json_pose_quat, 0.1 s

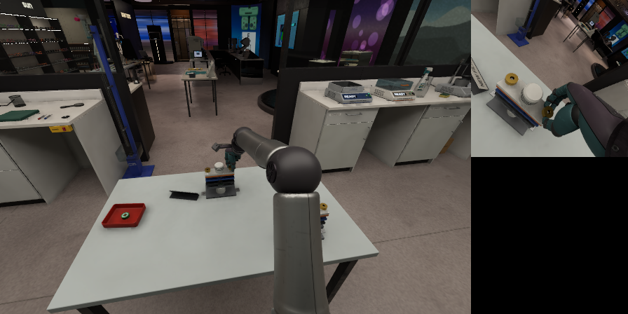R 725 -36 151, -1 0 -100, 100 7 -1, 18, tips 13 31 124, 23 64 125, 6 64 124, -10 40 63, -21 39 57. Base. Camera 28 130 673, 81 -22 -54, -26 -97 0
{"arm": {"position": [0.725, -0.036, 0.151], "rotation": [0.005, -0.682, -0.732, 0.003], "gripper": 0.018, "thumb": [0.013, 0.031, 0.124], "index": [0.023, 0.064, 0.125], "middle": [0.006, 0.064, 0.124], "ring": [-0.010, 0.040, 0.063], "little": [-0.021, 0.039, 0.057]}, "base": [0.000, 0.000, 0.000]}

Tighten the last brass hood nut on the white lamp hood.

{"arm": {"position": [0.725, -0.034, 0.151], "rotation": [0.002, -0.850, -0.527, 0.000], "gripper": 0.003, "thumb": [0.018, 0.054, 0.116], "index": [0.022, 0.055, 0.122], "middle": [0.006, 0.054, 0.120], "ring": [-0.010, 0.040, 0.061], "little": [-0.020, 0.039, 0.055]}}
